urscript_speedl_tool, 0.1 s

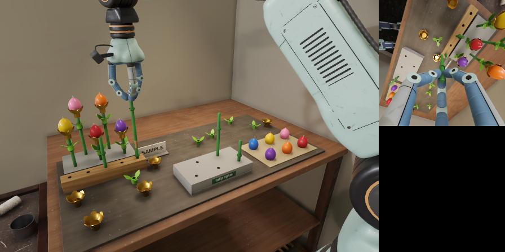R -165 188 629, 0 100 1, -49 -1 87, 4, tips 0 -10 146, 9 5 146, -9 5 146. Base. Camera 452, -1 41 91, 100 2 0

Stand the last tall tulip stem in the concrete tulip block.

speedl(in_tool([-0.197, -0.111, -0.038, 0.00, 0.00, 0.00]), a=5)
rq_move(255)
set_thumb([0.000, 0.000, 0.000])
set_index([0.000, 0.000, 0.000])
set_middle([0.000, 0.000, 0.000])
set_base([0.000, 0.000, 0.00])
